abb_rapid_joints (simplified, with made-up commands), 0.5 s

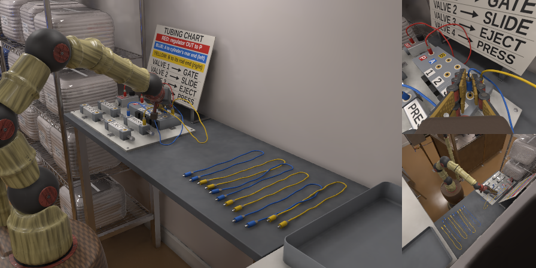R joints -20 -20 61 80 77 24 -92, 640 332 92, 57 61 -55, 73 -68 0, 11. Torso joints 41. Camera -170 -1027 635, 54 75 -39, 81 -59 0
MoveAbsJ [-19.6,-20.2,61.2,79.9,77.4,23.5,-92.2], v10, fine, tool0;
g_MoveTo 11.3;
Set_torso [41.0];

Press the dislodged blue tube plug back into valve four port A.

MoveAbsJ [-18.9,-22.4,63.5,80.5,78.9,23.9,-94.2], v30, fine, tool0;
g_MoveTo 6.9;
